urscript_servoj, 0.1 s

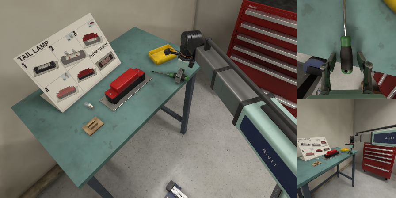R joints 32 86 129 129 7 -80 129, 692 -367 22, 15 5 -99, 31 -95 0, 56. Torso joints 667. Base. Camera 298 238 733, 46 -43 -78, -74 -67 -7
servoj([0.5572, 1.5005, 0.129, 0.129, 0.1274, -1.3967, 2.2484])
rq_move(105)
set_torso([0.667])
set_base([0.000, 0.000, 0.0000])

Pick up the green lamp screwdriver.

servoj([0.6164, 1.4783, 0.112, 0.112, 0.3416, -1.2382, 2.1399])
set_base([0.000, 0.000, 0.0002])
